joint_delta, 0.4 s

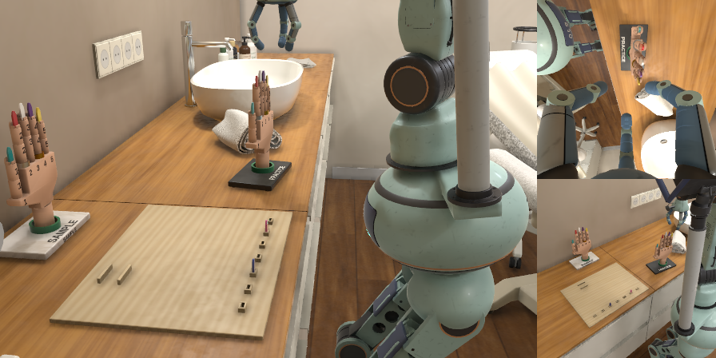R joints 33 -10 112 5 71 7, 286 -172 326, 1 0 -100, 75 -66 1, 61, tips 0 -39 147, 33 19 146, -32 19 147. Torso joints 272. Base. Camera 150 1108 482, 12 -93 -36, -99 -12 -1

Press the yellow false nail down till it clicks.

R507450524500529496503t500499500i502501500m498501500 B500500500
